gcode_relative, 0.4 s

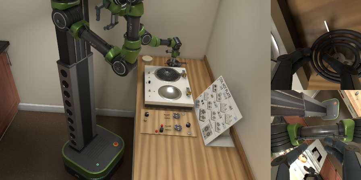R 303 -213 1598, -47 -1 -88, 88 0 -47, 40, tips 0 -29 145, 12 28 146, -12 28 146. L 353 712 914, 4 -21 -98, -16 96 -21, 24, tips 0 22 144, 12 -19 146, -12 -19 146. Base. Camera 971 -1063 2049, -38 69 -62, 85 52 6

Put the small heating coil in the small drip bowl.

T1 G91 G1 X0.0 Y0.0 Z0.0 A0.0 B0.0 C0.0 S40.2
T2 G91 G1 X6.7 Y-20.7 Z51.6 A0.4 B-0.1 C0.0 S9.1
